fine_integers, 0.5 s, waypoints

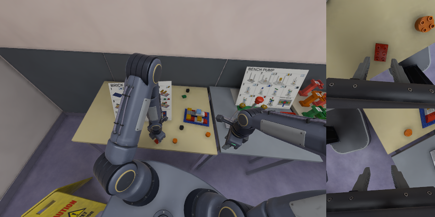R 361 -181 243, 0 0 -100, 99 -16 0, 46. L 334 180 49, 0 0 -100, -41 -91 0, 46. Base. Camera 42 26 828, 55 21 -81, 35 -94 0
36082,-18116,24261,23929,20330,-27,4555,33370,18003,4922,30695,-6586,-44,4558,0,0,0

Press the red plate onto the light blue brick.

36083,-18123,24257,23932,20333,-41,4555,33424,18076,3325,30651,-7110,17,4558,2,3,-1
